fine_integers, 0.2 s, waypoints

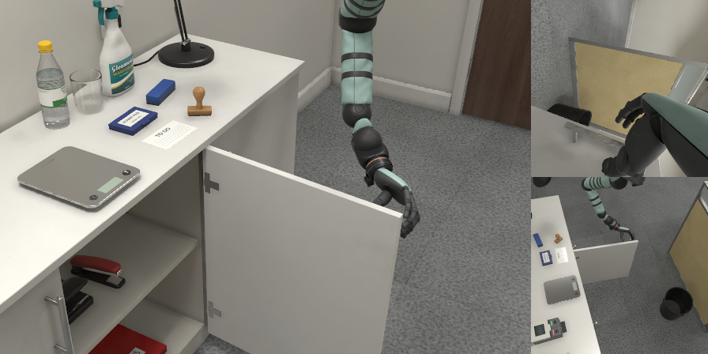R 95 109 612, 90 3 -44, -3 100 1, 59, tips 15 9 125, 24 84 126, 5 84 125, -14 84 121, -36 84 109. Base. Camera 1395 376 1575, -77 -34 -54, -42 91 2
9518,10898,61223,-219,20278,344,5939,1497,947,12465,2384,8384,12565,500,8389,12520,-1414,8441,12148,-3593,8449,10906,0,0,0

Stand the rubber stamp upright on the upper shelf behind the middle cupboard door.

9467,10907,61222,-218,20282,346,5907,1515,1012,12462,2382,8405,12565,500,8409,12523,-1416,8461,12149,-3551,8452,10908,-803,56,-278
